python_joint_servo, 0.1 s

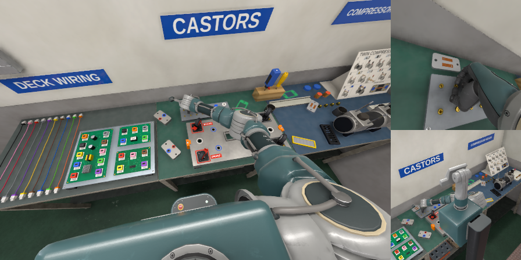R joints 54 14 -78 52 21 -56 84, 684 -76 10, 3 7 -100, 90 -43 0, 1, tips 17 34 106, 19 57 108, 7 43 71, -10 40 64, -21 40 58. Torso joints 794. Base. Head -10 60. Camera 120 -14 719, 49 -9 -87, -17 -98 0
arm.servo_j([0.935, 0.253, -1.354, 0.913, 0.372, -0.981, 1.463])
arm.gripper.move(0.001)
arm.move_thumb(0.017, 0.034, 0.106)
arm.move_index(0.019, 0.057, 0.108)
arm.move_middle(0.007, 0.043, 0.071)
arm.move_ring(-0.010, 0.040, 0.064)
arm.move_little(-0.021, 0.040, 0.058)
torso.move(0.794)
base.move(0.000, 0.000, 0.000)
head.move(-0.175, 1.046)

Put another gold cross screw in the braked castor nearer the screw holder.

arm.servo_j([0.940, 0.264, -1.350, 0.939, 0.376, -0.997, 1.460])
arm.move_thumb(0.018, 0.034, 0.106)
arm.move_index(0.019, 0.056, 0.108)
arm.move_middle(0.006, 0.043, 0.072)
arm.move_ring(-0.010, 0.041, 0.064)
arm.move_little(-0.022, 0.039, 0.057)
head.move(-0.173, 1.045)
